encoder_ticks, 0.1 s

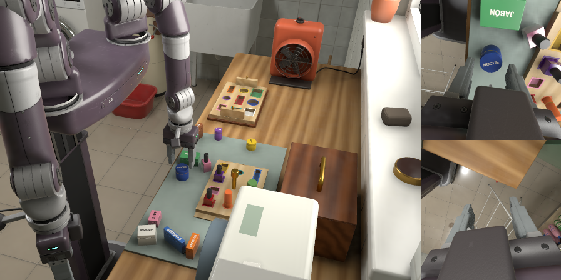R joints 58 33 21 114 0 13 -93, 234 -470 1062, 0 0 -100, 57 -82 0, 60. L joints -33 22 82 73 5 3 120, 271 48 925, -1 0 -100, 100 2 -1, 54. Torso joints 920. Base. Camera 635 -853 1722, -23 77 -60, 95 30 1
2711,2423,2283,3341,2050,2191,985,60,1668,2299,2986,2873,2105,2084,3411,54,920,0,0,2048

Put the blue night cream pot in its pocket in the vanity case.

2711,2423,2283,3341,2050,2192,985,60,1667,2311,2994,2855,2114,2083,3401,54,920,0,0,2048
